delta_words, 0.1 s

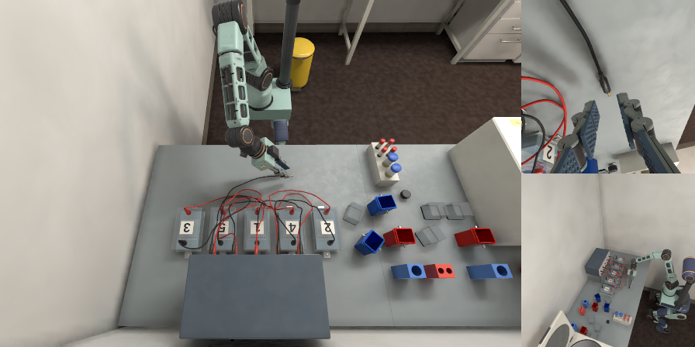R 93 833 418, 58 82 -1, 1 0 100, 27. Base. Camera 889, 0 90 44, 100 0 0

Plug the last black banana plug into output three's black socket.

R right 2 down 15 near 1 ccw 2 close 4 B500500500
